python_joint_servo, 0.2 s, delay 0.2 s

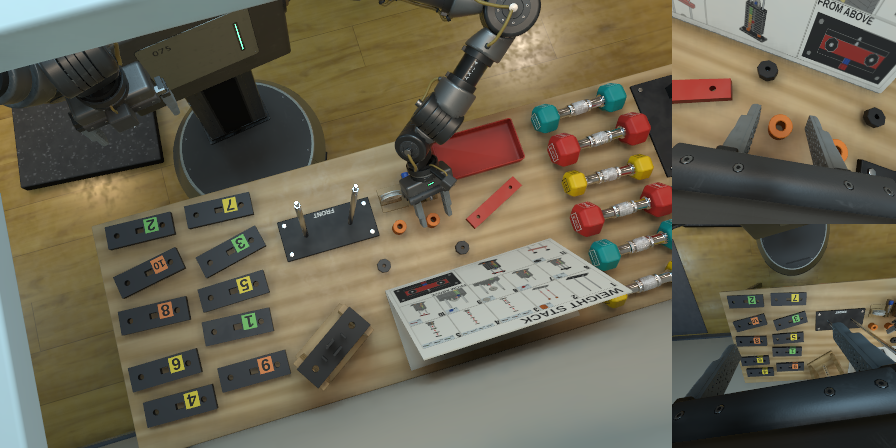R joints 156 23 -89 116 -83 67 -171, 287 -135 492, 0 0 -100, 0 100 0, 110. L joints 96 53 -125 119 -32 -49 -43, 574 332 61, 71 1 -71, 1 -100 0, 54. Torso joints 697. Base. Camera 703 11 1311, -16 8 -98, 42 91 0
right.servo_j([2.729, 0.401, -1.546, 2.029, -1.455, 1.164, -2.993])
right.gripper.move(0.110)
left.servo_j([1.671, 0.925, -2.177, 2.082, -0.567, -0.853, -0.751])
left.gripper.move(0.054)
torso.move(0.697)
base.move(0.000, 0.000, 0.000)

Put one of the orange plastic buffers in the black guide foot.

right.servo_j([2.721, 0.404, -1.538, 2.036, -1.453, 1.160, -2.982])
left.servo_j([1.523, 0.932, -2.110, 2.017, -0.448, -0.877, -0.893])
torso.move(0.699)
